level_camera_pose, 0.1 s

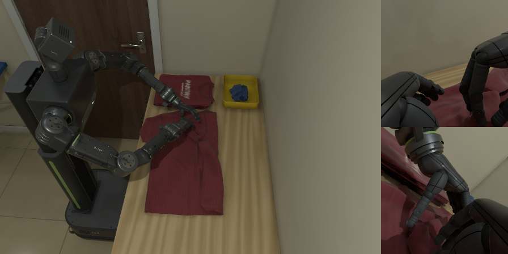R -20 1216 1040, 18 94 30, 48 -35 81, 6, tips 12 30 105, 17 48 105, 3 48 105, -11 48 102, -23 51 92. L 2 1217 1084, 24 77 -59, -93 36 9, 81, tips 13 11 103, 18 -90 104, 4 -90 105, -11 -90 102, -24 -88 86. Base. Camera 1265, 0 76 65, 100 -1 0
R495804510518594530548465581006t500500500i500500500m500500500r500500500l500500500 L501804521524577441407536509081t500500500i500500500m500500500r500500500l500500500 B500500500

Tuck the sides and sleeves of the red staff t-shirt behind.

R495807512517594529547466582006 L500804521t500499500i500500499
